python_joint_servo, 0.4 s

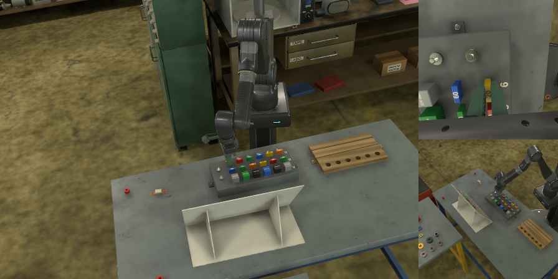R joints 13 43 85 0 53 63, 542 -180 70, 0 0 -100, -97 -24 0, 8. Torso joints 501. Base. Camera 1976 -103 1406, -76 -8 -64, -2 100 -9
arm.servo_j([0.231, 0.743, 1.478, 0.002, 0.921, 1.095])
arm.gripper.move(0.008)
torso.move(0.501)
base.move(0.000, 0.000, 0.000)

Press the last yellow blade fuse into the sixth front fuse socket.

arm.servo_j([0.231, 0.755, 1.484, -0.002, 0.903, 1.099])
arm.gripper.move(0.000)
